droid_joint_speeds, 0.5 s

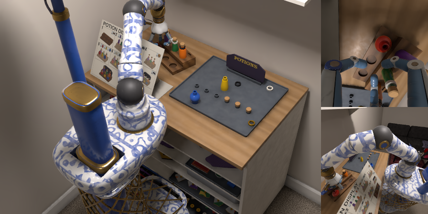R joints -37 51 -13 71 12 58 40, 566 287 102, 1 1 -100, 95 -31 1, 35, tips 0 -26 132, 22 13 132, -22 12 132. Torso joints 587. Base. Camera -722 -920 1409, 50 49 -71, 64 -76 -7

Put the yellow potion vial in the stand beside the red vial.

[0.20, -0.48, -0.01, 0.90, -0.03, -0.43, -0.34, 0.75, 0.000, 0.000, 0.000, 0.000, 0.000, 0.002, 0.000, 0.000, 0.000, 0.000, 0.000, 0.000, 0.000]
